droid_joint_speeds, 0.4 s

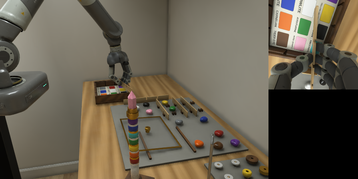R joints -49 35 -1 104 -14 42 14, 450 417 104, 10 4 -99, 89 44 11, 0, tips 0 -11 175, 30 10 177, 0 10 177, -30 10 177. Torso joints 744. Base. Camera 555 -752 486, -3 94 -35, 100 2 -3

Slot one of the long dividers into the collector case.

[-0.50, 0.28, -0.21, -0.46, 0.04, 0.28, 0.70, 1.00, 0.000, 0.000, 0.000, 0.000, 0.000, 0.000, 0.000, 0.000, 0.000, 0.000, 0.000, 0.000, -0.001, 0.000, 0.000, 0.000]
